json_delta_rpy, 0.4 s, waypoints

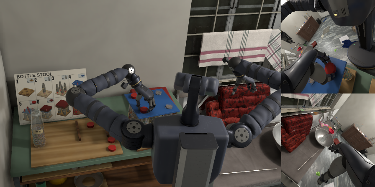R 521 -398 303, 0 0 -100, 38 -92 0, 96, tips 15 -12 123, 21 106 124, 4 106 125, -12 107 122, -28 104 102. L 405 150 252, 1 0 -100, 39 92 0, 34, tips 15 -19 124, 23 -69 125, 6 -68 125, -10 -43 56, -22 -42 51. Base. Camera -1039 298 1255, 84 -7 -53, -5 -100 5

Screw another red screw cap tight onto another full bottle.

{"right": {"position": {"x": 0.9, "y": 0.0, "z": 0.0}, "rotation": {"roll": 0.3, "pitch": 0.0, "yaw": -0.3}, "thumb": {"thumb_x": -0.2, "thumb_y": 0.3, "thumb_z": 0.1}, "index": {"index_x": -0.1, "index_y": -0.2, "index_z": 0.1}, "middle": {"middle_x": 0.0, "middle_y": -0.3, "middle_z": 0.2}, "ring": {"ring_x": 0.0, "ring_y": 0.2, "ring_z": 0.0}}, "left": {"position": {"x": -1.4, "y": 1.3, "z": -6.1}, "rotation": {"roll": 0.2, "pitch": 0.5, "yaw": -47.4}, "grip": 0.20, "thumb": {"thumb_x": 1.7, "thumb_y": -26.2, "thumb_z": -6.9}, "index": {"index_x": -1.0, "index_y": 12.0, "index_z": -3.0}, "middle": {"middle_x": 0.0, "middle_y": 10.0, "middle_z": -3.0}, "ring": {"ring_x": -0.3, "ring_y": 0.5, "ring_z": 0.2}, "little": {"little_x": 0.5, "little_y": 0.0, "little_z": 0.0}}}
